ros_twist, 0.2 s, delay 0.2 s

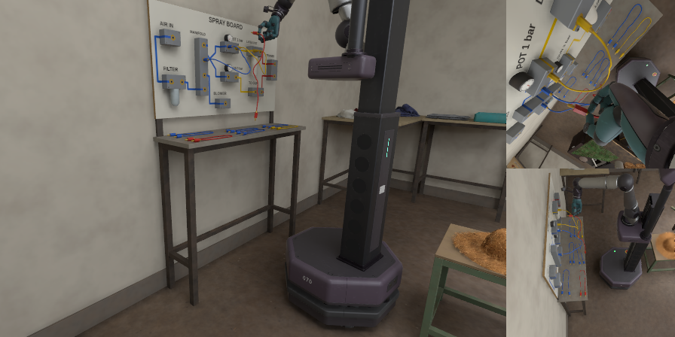R 497 111 1253, -4 94 -34, 16 -33 -93, 0, tips 17 34 107, 20 50 108, 6 44 63, -10 43 56, -22 42 51. Base. Camera -670 1207 996, 71 -66 -25, -67 -74 2

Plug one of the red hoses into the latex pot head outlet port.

twist: {linear: {x: 0.078, y: -0.223, z: -0.037}, angular: {x: 0.20, y: 0.08, z: -0.33}}
gripper: {position: 0.001}
thumb: {thumb_x: 0.000, thumb_y: 0.000, thumb_z: 0.000}
index: {index_x: 0.000, index_y: 0.000, index_z: 0.000}
middle: {middle_x: 0.000, middle_y: 0.000, middle_z: 0.000}
ring: {ring_x: 0.000, ring_y: 0.000, ring_z: 0.000}
little: {little_x: 0.000, little_y: 0.000, little_z: 0.000}
cmd_vel: {linear: {x: 0.000, y: 0.000}, angular: {z: 0.00}}
